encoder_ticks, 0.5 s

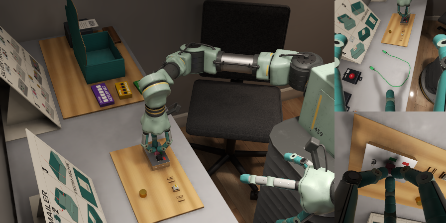R joints 81 48 -71 96 -141 128 103, 517 -290 64, 0 0 -100, 20 98 0, 6, tips 0 -13 144, 9 5 144, -9 5 144. L joints 74 50 -19 115 -108 110 -108, 441 185 343, 33 -76 -56, -82 -53 24, 142, tips 0 82 147, 71 -41 147, -71 -41 147. Torso joints 254. Base. Camera 887 660 1040, -31 -71 -63, -92 39 0
2966,2593,1237,3143,446,3505,3218,6,0,-13,144,9,5,144,-9,5,144,2887,2614,1834,3360,821,3305,824,142,0,82,147,71,-41,147,-71,-41,147,254,0,0,2048

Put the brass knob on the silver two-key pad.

2986,2594,1232,3144,450,3520,3212,29,0,-23,147,19,11,147,-19,11,147,2887,2614,1836,3362,822,3305,825,142,0,82,147,71,-41,147,-71,-41,147,255,0,0,2048
